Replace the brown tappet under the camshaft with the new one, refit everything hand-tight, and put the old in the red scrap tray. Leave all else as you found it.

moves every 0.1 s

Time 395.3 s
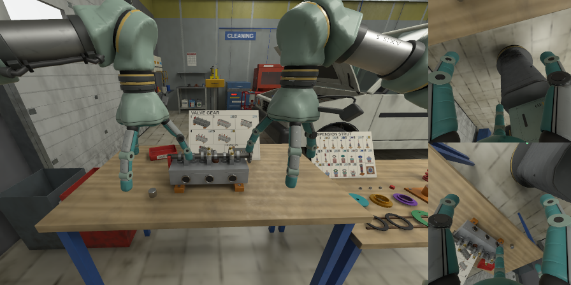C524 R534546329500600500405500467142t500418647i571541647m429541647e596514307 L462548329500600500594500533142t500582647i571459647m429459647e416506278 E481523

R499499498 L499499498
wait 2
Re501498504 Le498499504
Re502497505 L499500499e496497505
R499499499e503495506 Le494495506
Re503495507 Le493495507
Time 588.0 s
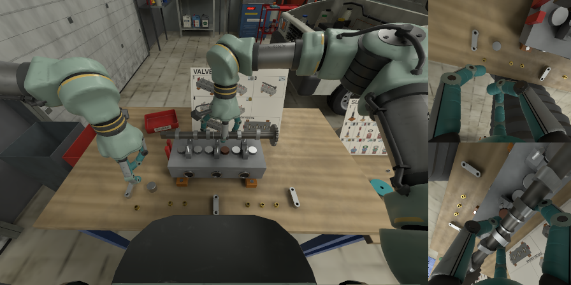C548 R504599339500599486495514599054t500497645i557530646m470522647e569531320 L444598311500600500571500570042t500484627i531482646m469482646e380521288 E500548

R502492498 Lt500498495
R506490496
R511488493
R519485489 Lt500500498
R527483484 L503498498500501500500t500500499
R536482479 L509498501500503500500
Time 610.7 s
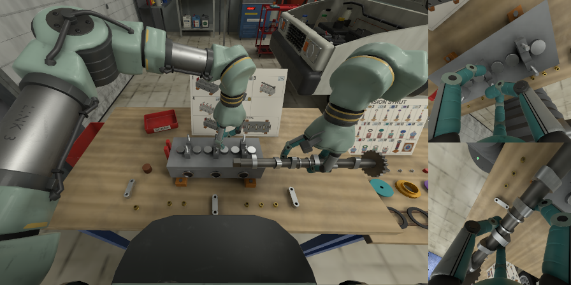C548 R560594308500599486495514599054t500496645i557529646m470522647e622531284 L507601343499600502600501500043t500483621i531483647m469483647e442525319 E500548

L475479491500489500500t500501499
L468486490500485500500t500500498
L465491489500482499500t500500498
L464494489500481499500
R498492499 L464496488500480499500
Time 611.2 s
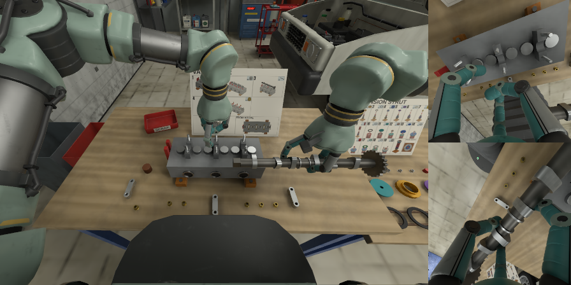C548 R560594309500599486495514599054t500496645i557529646m470522647e622531284 L495595339499600502598500522043t500483618i531482646m469483647e429520316 E500548

R494493501502500500500 L464498488500480500500
R488493505 L465498488500480500500t500500501
R478494510503500500500 L464499488500480500500
R470493514504500500500 L464499489500481499500t500500501
R461493518505500500500 L463500489499481499500t500500501
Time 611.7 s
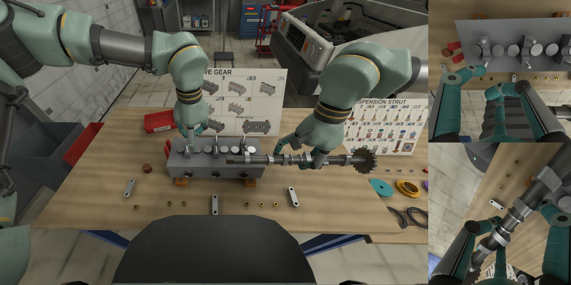C548 R555594312500599488496512599054t500496646i557529646m470522647e618530290 L480595335499600502587500550043t500483618i531482646m469483647e414520312 E500548

R455492522506500500500 L464500489499480499500t500500502
R451492524506500500500 L464501488499480500500
R451491525505500500500 L465501488500480500500t500500502
R451491525505500501500 L465501487500481500500
R451491525505500501500 L465500487500481500500t500500498
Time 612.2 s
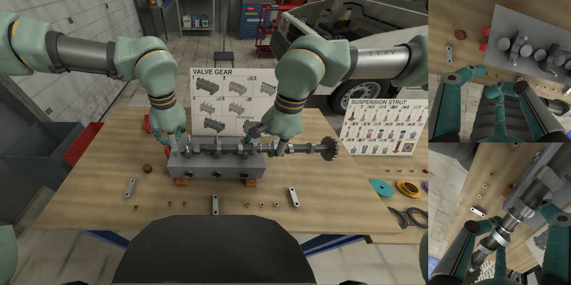C548 R535594323500600494496506600054t500496646i558529646m470521647e602528304 L465596330500600501568499573043t500483621i531482646m469483647e401521306 E500548

R450492524506500501500 L465500488500481500500t500501499
R450493524506500501500 L465500488500480500500t500501499
R450495524506499501500 L465501488500480500500t500500498e472505481
R452497524505499500500 L465501488500480500500e472504479
R457501522505500500500 L465501488500481500500
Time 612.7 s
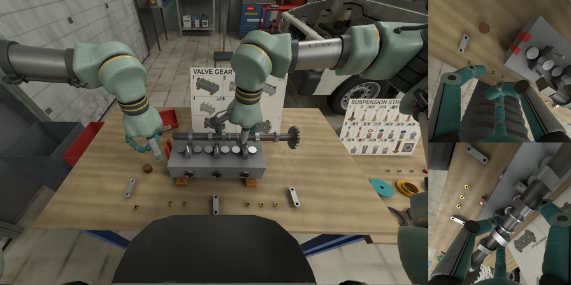C548 R514594334499600501495499600054t500496646i558529646m470521647e582527315 L451596326500600501544499590043t500483618i531482646m469483647e387523297 E500548

R465505518505500501500 L466500488500481500500
R477509511 L466500488499481500500
R487512506503500501500 L467500488499480500500t500500501
R496513501 L467499488500480500500
R500512499 L468499488500482500500t500500502
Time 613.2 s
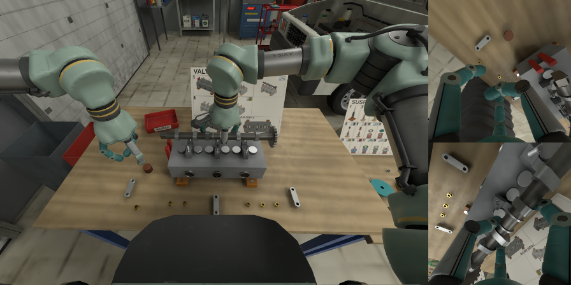C548 R503601340499600504495496600054t500496646i558528646m470521647e572532319 L436597321500600500516500599043t500483618i531482646m469483647e375526286 E500548

R502510498 L471498489500486500500
R501508498 L476498491500490500500t500500502
R501503498 L486498494t500500502
Lt500500501
Lt500500498
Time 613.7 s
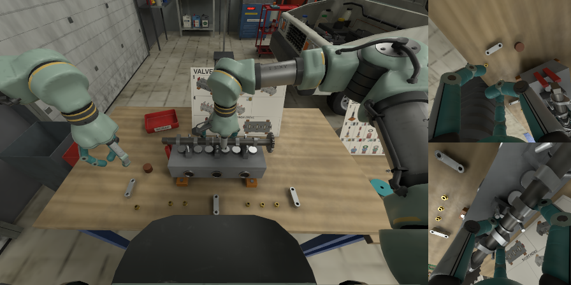C548 R503607340498600505495495600054t500495646i558528646m470521647e572535320 L426597318501600501501499600043t500483621i531482646m469483647e368529278 E500548

Lt500501499
L501498498t500500498
Lt500500498
hold
R502491498 L502498498
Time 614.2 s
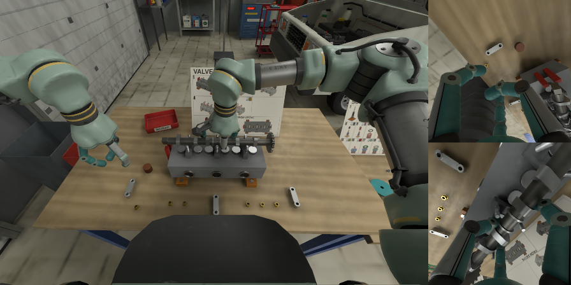C548 R503607340498600505495495600054t500495646i558528646m470521647e572535320 L426597318501600500501500600043t500483618i531482646m469483647e368529278 E500548

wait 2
Lt500500501
hold
Lt500500502
hold
Lt500513515i494503501m507504500
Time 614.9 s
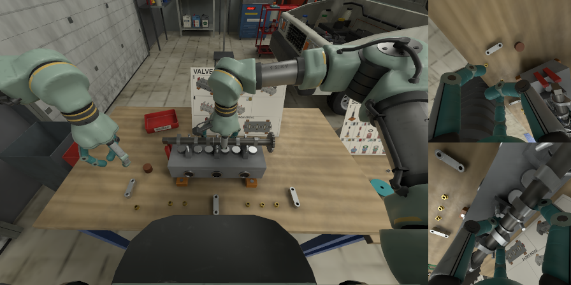C548 R504607340498600505495495600054t500495646i558528646m470521647e572535320 L426597318501600500501500600043t500483619i531482646m469483647e368529278 E500548

Lt500510509
Lt500508505i493504500m507504500
Lt500514511i492504500m507504500
Lt500517514
Lt500518513i496502500
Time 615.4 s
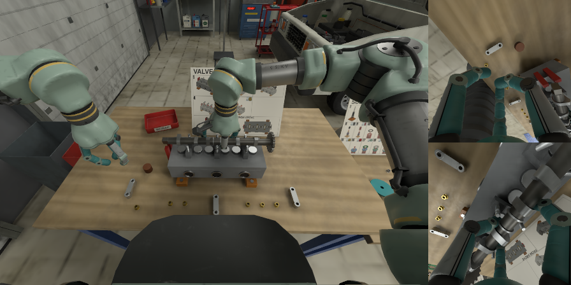C548 R504607340498600505495495600054t500495646i558528646m470521647e572535320 L426597318501600500501500600018t500502638i521487647m479488647e368529278 E500548

Lt500520511
Lt500519508
Lt500522508
Lt500518503
Lt500518502
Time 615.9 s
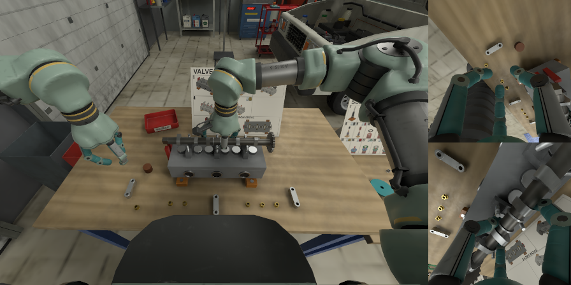C548 R504607340498600505495495600054t500495646i558528646m470521647e572535320 L426597318501600500501500600036t500533652i520488647m480489647e368529278 E500548

Lt500519501
Lt500519500
Lt500519499
Lt500518498
Lt500516497
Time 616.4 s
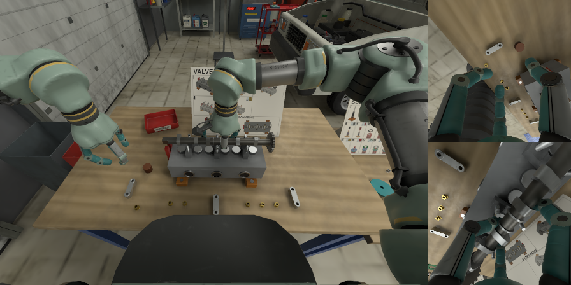C548 R504607340498600505495495600054t500495646i558528646m470521647e572535320 L426597318501600500501500600056t500562652i520488647m480489647e368529278 E500548

L502498498t500514496
Lt500511496
Lt500508497
hold
Lt500502499
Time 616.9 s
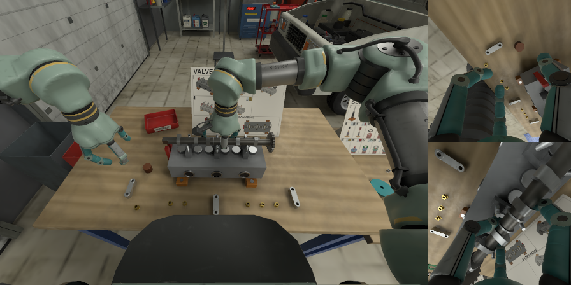C548 R504607340498600505495495600054t500495646i558528646m470521647e572535320 L427597318501600500501500600067t500579647i520488647m480489647e369529278 E500548

hold
hold
R502493498499500500500
R502495499498500500500
R501496499
R501497499
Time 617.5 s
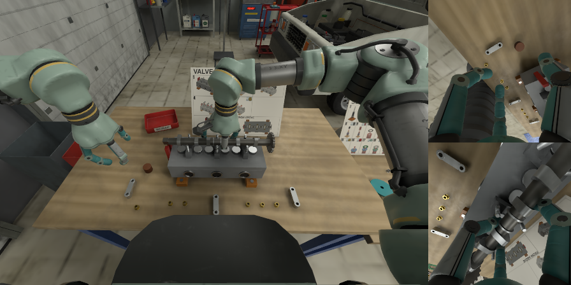C548 R504608340498600502495498600054t500495646i558528646m470521647e572536320 L426597318501600500501500600067t500579646i520488647m480489647e369529278 E500548

R501496498
R501496498
R501495497
R501494496
hold
